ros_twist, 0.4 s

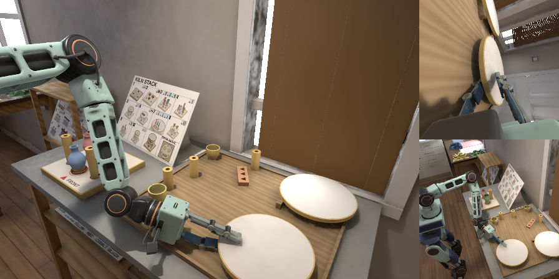R 463 -312 36, 42 -85 -30, 14 -27 95, 35. Base. Camera 52 -542 539, 73 52 -44, 59 -81 2

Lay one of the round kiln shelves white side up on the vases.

twist: {linear: {x: 0.001, y: -0.004, z: 0.000}, angular: {x: 0.00, y: 0.00, z: 0.00}}
gripper: {position: 0.035}
cmd_vel: {linear: {x: 0.000, y: 0.000}, angular: {z: 0.000}}
